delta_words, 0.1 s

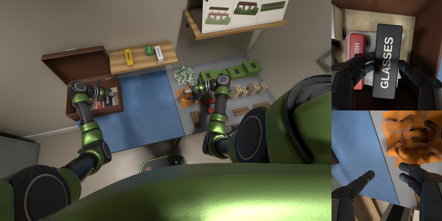R 142 777 443, -50 87 1, 87 50 -2, 46, tips 0 -32 145, 12 31 147, -12 31 147. L -391 798 454, -7 95 30, 97 0 23, 41, tips 0 29 145, 12 -29 146, -12 -29 146. Base. Camera 879, 0 91 41, 100 0 0

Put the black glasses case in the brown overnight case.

R right 0 open 1t500501500i500499500m500500500 L down 7 close 15t500490498i500509498m500509498 B500500500
